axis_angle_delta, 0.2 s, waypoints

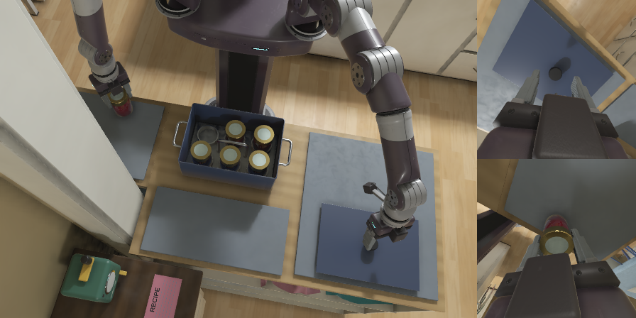R 315 -331 82, 0 0 -100, 71 -71 0, 58. L 608 473 102, 24 13 -96, 46 -89 0, 65. Base. Camera 869 96 1080, -39 -3 -92, -18 98 4

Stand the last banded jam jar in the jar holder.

right position: 0.0 0.0 0.5; rotation: 0.16 -0.88 0.45 0.1; gripper: 5.0
left position: 0.0 0.0 0.0
base: 0.0 0.0 0.0
